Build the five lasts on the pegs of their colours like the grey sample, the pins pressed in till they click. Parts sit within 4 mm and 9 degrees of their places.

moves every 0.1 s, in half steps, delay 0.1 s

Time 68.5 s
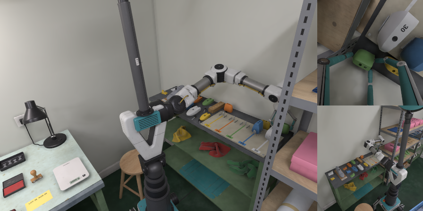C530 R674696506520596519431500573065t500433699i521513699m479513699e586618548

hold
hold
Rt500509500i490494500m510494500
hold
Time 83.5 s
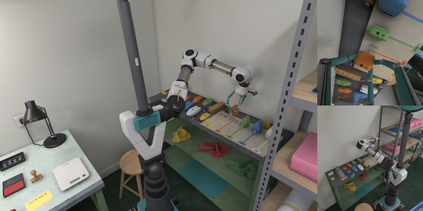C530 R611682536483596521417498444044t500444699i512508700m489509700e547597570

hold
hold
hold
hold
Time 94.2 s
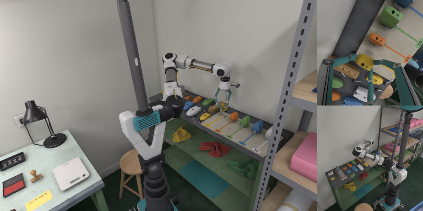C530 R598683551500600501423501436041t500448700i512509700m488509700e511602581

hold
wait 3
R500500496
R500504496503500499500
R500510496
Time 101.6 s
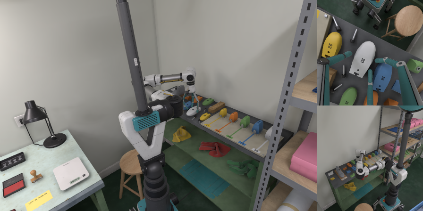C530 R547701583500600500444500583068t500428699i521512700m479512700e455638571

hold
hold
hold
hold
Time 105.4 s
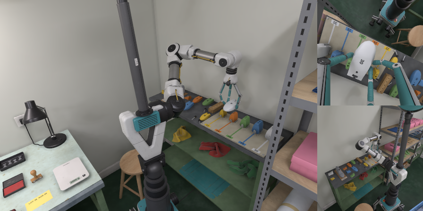C530 R602660515499600501444499583048t500435700i510508700m489508700e525585569

R587518385
R584532386
R583542388
R582552392
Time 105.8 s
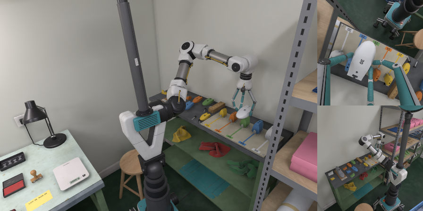C530 R614664500499600501444499583048t500435700i510508700m489508700e546583560

R580560396e629540448
R573566404e631580466
R565570413e624602477
R553572428e608614486
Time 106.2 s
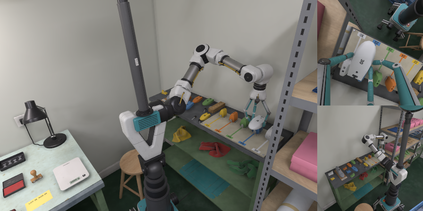C530 R627676484498600501444499583048t500435700i510508700m489508700e566591553

R541572443e585598485
R526566459e556570487
R514558475e533542491
R505546487
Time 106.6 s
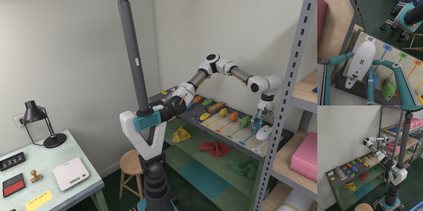C530 R632687478499600500444499583048t500436700i510508700m489508700e577604551

R500532494
hold
hold
R497500497
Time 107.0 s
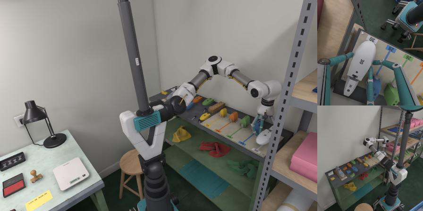C530 R632690478499600500444499583048t500436700i510508700m489508700e578605551

hold
hold
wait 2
R500500500
R504502501
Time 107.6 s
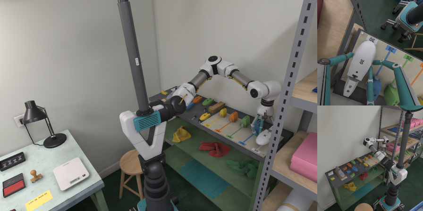C530 R632690477499600500444499583048t500436700i510508700m489508700e578605551

R507506505498498499500
R507508505
R507512505
R504514501
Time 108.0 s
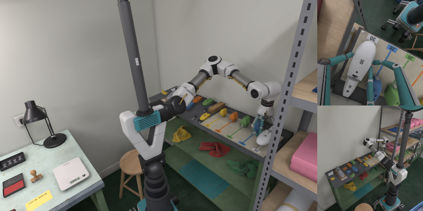C530 R633692479499600499443500582048t500436700i510508700m489508700e578605551

R502520501
R500526500
R498530499
R498532499
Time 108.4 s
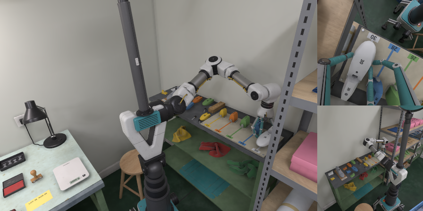C530 R633696479499600499443500582048t500435700i510508700m490508700e578606551

R498528499
R498520499
hold
hold
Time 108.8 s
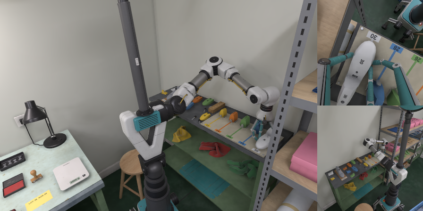C530 R633700479499600499443500582048t500435700i510508700m490508700e579606551

hold
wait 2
Rt500491500i511507500m489507500
Rt500486500i510506499m490506499
Rt500484498i509505498m491505498
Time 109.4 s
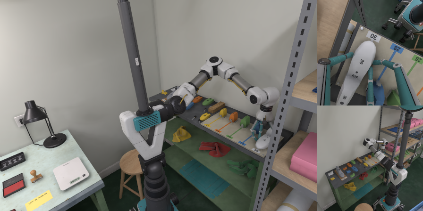C530 R633700479499600499443500582063t500428700i517512699m483512699e579606551

Rt500494499i507503500m493504500
Rt500504500i503500501m497500501
Rt500507501i501499501m499499501
Rt500506501m502498501
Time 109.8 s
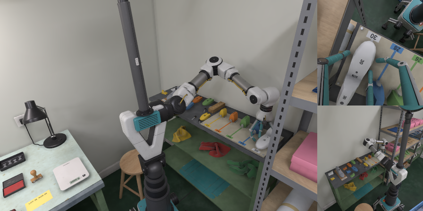C530 R633700479499600499443500582072t500426699i522513699m477514699e579606551

Ri499499500
Rm501499500
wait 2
R499494497
R499486497
R499466497
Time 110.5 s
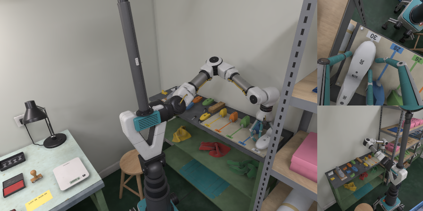C530 R633699479499600499443500582068t500428700i521512699m479512699e579606551

R496448500
R486436514
R473434531
R452446559
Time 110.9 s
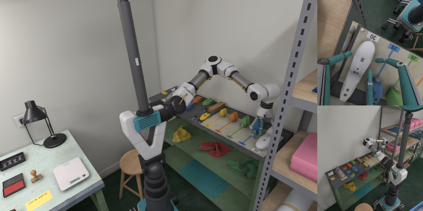C530 R632691481499600499443500582068t500428700i521512699m479512699e576604553

R434458584498498499500
R420470602498496499500
R412476612
R409480615500496500500
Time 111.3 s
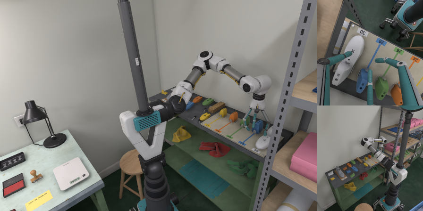C530 R623686493500600498443502582068t500428700i521512699m479512699e559596563

R409484615500496500500
R409488615500496500500
R408492617500496500500
R408494617500496500500
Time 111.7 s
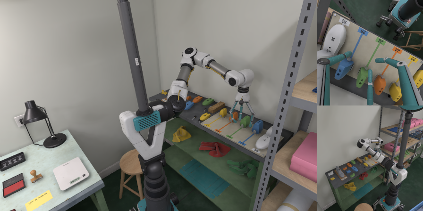C530 R609684511501600498441503581068t500428700i521512699m479512699e536593572

R408496617500496500500
R406498616500496500500
R408498617500496500500
R408498617500496500500
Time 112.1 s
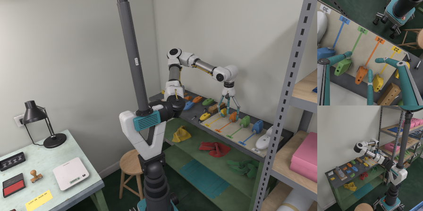C530 R593683533502600497439504579068t500428700i521512699m479512699e511597578

R408498617500496500500
R409500615e358536495
R408500617500496500500
R408498617
